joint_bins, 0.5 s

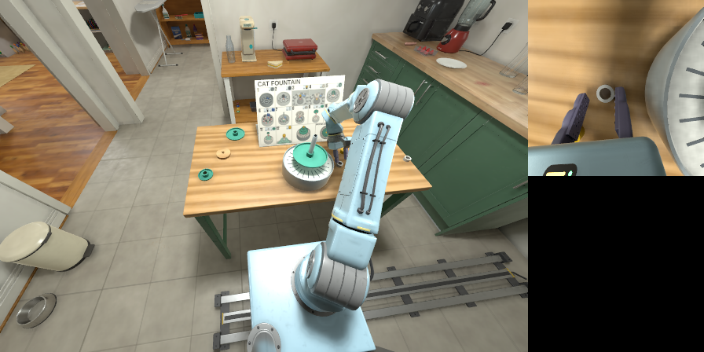R joints 27 50 14 86 -57 95 -45, 507 -222 903, -56 -16 -82, -27 96 0, 40. Torso joints 512. Base. Camera 14 175 1491, 60 -7 -80, -12 -99 0

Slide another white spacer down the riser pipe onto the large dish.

129 133 127 127 129 123 132 142 128 128 128 128
